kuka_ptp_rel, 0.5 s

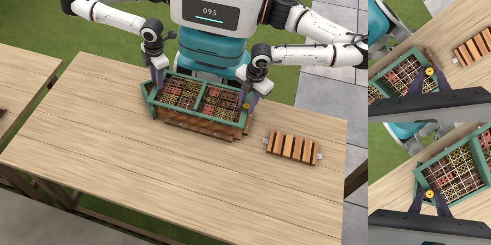R joints 101 46 -98 136 -85 84 -51, 299 -154 107, 0 0 -100, 64 77 0, 35. L joints 107 59 -105 139 95 -83 52, 301 208 108, 0 0 -100, 45 89 0, 35. Torso joints 390. Base. Camera 1034 201 1029, -53 -17 -83, -32 95 1

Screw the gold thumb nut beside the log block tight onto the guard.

R: PTP_REL {A1 -1.61, A2 0.59, A3 1.38, A4 0.27, A5 -0.72, A6 0.59, A7 -63.52}
L: PTP_REL {A1 1.66, A2 -0.46, A3 -2.11, A4 0.00, A5 0.10, A6 0.99, A7 63.38}
SET_torso({t1 1.1})
